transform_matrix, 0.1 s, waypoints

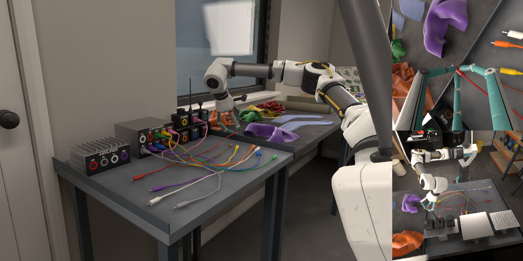R 713 -448 42, 0 -54 -84, 0 84 -54, 11, tips 0 -11 199, 11 5 199, -11 5 199. Base. Camera 88 522 357, 64 -72 -26, -75 -66 0
matrix: -1.000 -0.004 0.005 0.713 -0.006 0.841 -0.541 -0.448 -0.002 -0.541 -0.841 0.042; gripper: 0.011; thumb: 0.000 -0.011 0.199; index: 0.011 0.005 0.199; middle: -0.011 0.005 0.199
base: 0.000 0.000 0.000

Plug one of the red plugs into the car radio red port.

matrix: -1.000 -0.003 0.003 0.712 -0.004 0.841 -0.541 -0.449 -0.001 -0.541 -0.841 0.041; gripper: 0.000; thumb: 0.000 -0.010 0.198; index: 0.009 0.005 0.198; middle: -0.008 0.005 0.198
